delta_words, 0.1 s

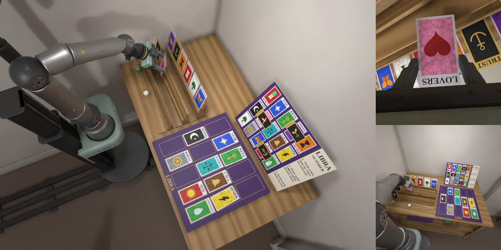R -126 851 687, 60 77 20, -6 -20 98, 67. Camera 1860, 0 92 38, 100 0 0

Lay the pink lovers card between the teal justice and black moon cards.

R right 10 up 4 near 27 tipaway 4 cw 8 tipleft 2 close 2
